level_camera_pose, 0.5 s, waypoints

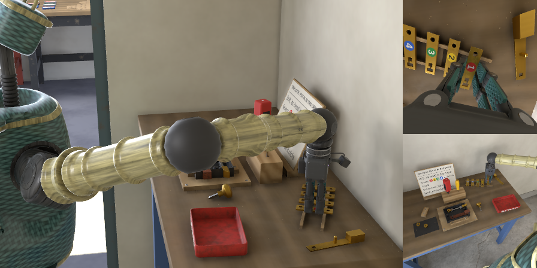R 304 798 1540, 0 100 1, -25 1 -97, 24. Base. Camera 852, 0 36 93, 100 0 0
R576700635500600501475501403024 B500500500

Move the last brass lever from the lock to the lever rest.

R576702635501600501475501403023
